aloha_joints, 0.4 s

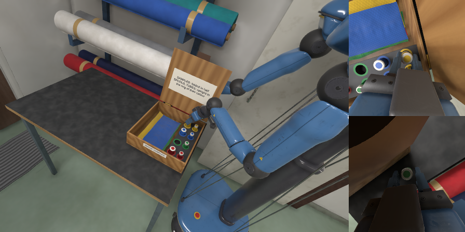R joints 1 25 59 25 -74 -72, 615 -133 48, 18 40 -90, 92 -40 0, 44. L joints -39 -4 105 -6 -77 14, 418 -34 94, 37 -18 -91, -43 -90 0, 29. Torso joints 773. Base. Camera 323 699 753, 19 -72 -67, -87 -44 22
[-0.687, -0.071, 1.835, -0.098, -1.352, 0.242, 0.31, 0.013, 0.431, 1.024, 0.431, -1.293, -1.259, 0.47, 0.773, 0.000, 0.000, 0.000]

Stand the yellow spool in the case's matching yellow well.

[-0.686, -0.072, 1.829, -0.098, -1.344, 0.243, 0.27, 0.013, 0.431, 1.022, 0.431, -1.291, -1.259, 0.47, 0.773, 0.000, 0.000, 0.000]
